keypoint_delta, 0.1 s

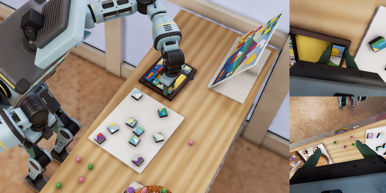R -291 1356 754, 0 100 0, 57 0 82, 110. L 183 1547 1145, -1 100 0, -58 0 -81, 44. Base. Camera 1579, 4 81 58, 100 -5 0

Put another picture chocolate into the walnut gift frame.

R500500500 L500501500497499496503499504 B500500500
